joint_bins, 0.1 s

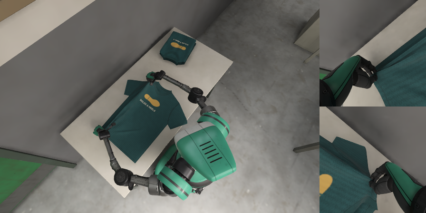R joints 63 37 -53 48 58 -47 5, 687 -366 863, 3 0 -100, 100 0 3, 0, tips 15 44 122, 19 58 125, 5 57 125, -12 53 122, -28 55 109. L joints 74 34 -82 58 56 -45 34, 687 238 863, 2 1 -100, -100 1 -2, 2, tips 17 -41 123, 23 -58 125, 4 -58 125, -12 -54 122, -28 -55 109. Torso joints 293. Base. Camera 100 247 2248, 24 -31 -92, -79 -62 0

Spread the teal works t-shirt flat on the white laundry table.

129 132 129 136 126 124 133 0 128 128 128 128 128 128 128 128 128 128 128 128 128 128 128 130 132 129 135 126 124 130 0 128 128 128 128 128 128 128 128 128 128 128 128 128 128 128 128 128 128 128
